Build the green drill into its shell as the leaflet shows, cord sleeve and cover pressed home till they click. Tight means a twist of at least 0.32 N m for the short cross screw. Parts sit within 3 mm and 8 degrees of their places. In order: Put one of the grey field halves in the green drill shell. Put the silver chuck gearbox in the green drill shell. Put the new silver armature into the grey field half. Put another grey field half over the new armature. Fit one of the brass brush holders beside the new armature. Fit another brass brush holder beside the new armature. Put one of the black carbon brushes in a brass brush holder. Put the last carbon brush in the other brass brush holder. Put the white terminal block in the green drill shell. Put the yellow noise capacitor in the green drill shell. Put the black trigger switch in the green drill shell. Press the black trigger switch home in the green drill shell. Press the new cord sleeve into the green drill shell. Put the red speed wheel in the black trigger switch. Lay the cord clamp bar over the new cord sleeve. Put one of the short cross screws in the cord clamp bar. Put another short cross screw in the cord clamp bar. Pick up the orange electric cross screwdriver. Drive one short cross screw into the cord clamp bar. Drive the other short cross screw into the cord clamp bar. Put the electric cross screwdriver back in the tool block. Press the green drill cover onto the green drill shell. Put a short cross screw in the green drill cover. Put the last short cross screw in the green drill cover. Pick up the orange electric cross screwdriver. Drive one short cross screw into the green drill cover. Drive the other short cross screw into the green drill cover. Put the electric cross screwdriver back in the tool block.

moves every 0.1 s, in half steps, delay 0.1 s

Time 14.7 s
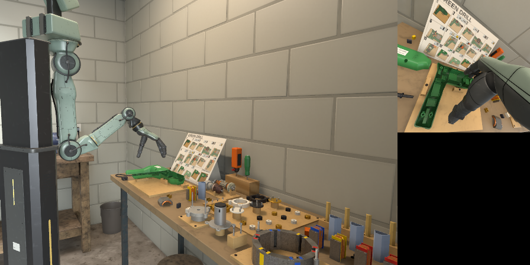C505 R432565635500600500597500524115t519487648i527625649m505626650r484626645e342550582

Ri503500500r502427464
Rm503500500r503439441
Rr503471447
Rm501500500r501494473
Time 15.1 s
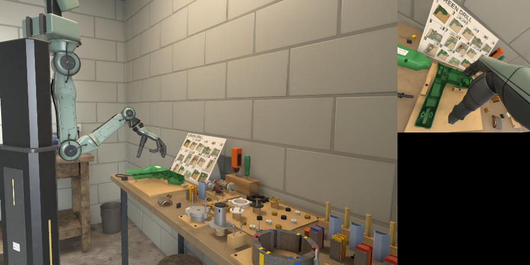C505 R432565635500600500597500524115t519487647i530625649m508626650r486549599e342550582

Rr500500490
Rr500500494
R507500495500504498500t500503501i500497501m500497500
R519500488501510496500t500506502i500495502
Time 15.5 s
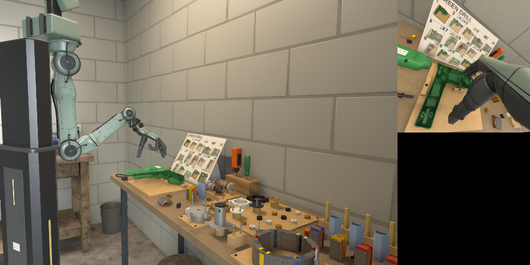C505 R433565635500600500597500524115t519487647i530625649m508626650r486548581e342550582

R534498476500518492500t500522504i500487503m500489501r500500497
R550496467501526486500t500501500i500499500m500498500r500501500
R557496461501530484500r500500501
R560496459501532484500
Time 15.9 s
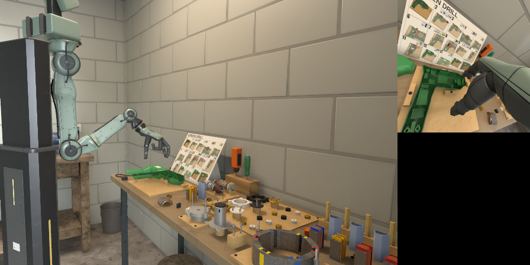C505 R442565629508600501599492508099t520498650i530613652m508619650r487549579e343550582

R562496460499532484500
R562496460497532483500
R562498460495532483500
R563496462495532483500
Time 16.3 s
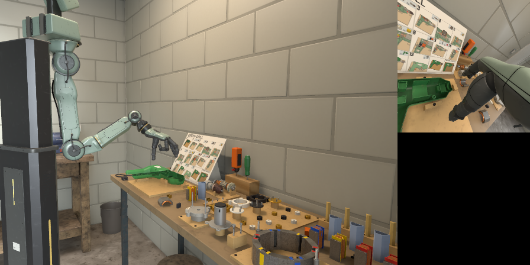C505 R456564620519598497597481484109t520491648i530616652m508621650r487548580e346550584

R561496462495532483500
R561496462493532482500
R563498462491532484500
R563498462491532484500
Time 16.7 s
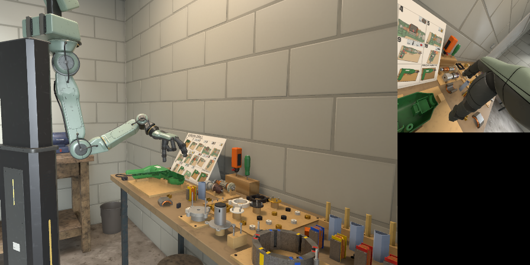C505 R470563611529595487587468462109t520491648i530616652m508621650r487548580e353550587

R563498462491532486500
R563496464491532486500
R565496464491532486500
R565496462488532487500
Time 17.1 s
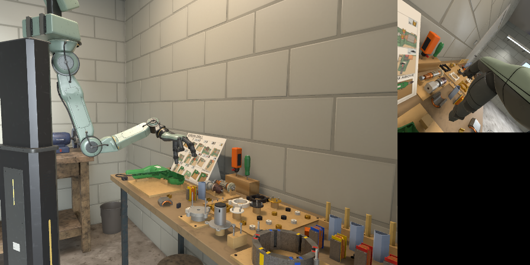C505 R484562602534590473571457445109t520491648i530616652m508621650r487548580e364547593

R565496462488532487500
R565498464488532489500
R556498469488528491500
R544498476491522492500
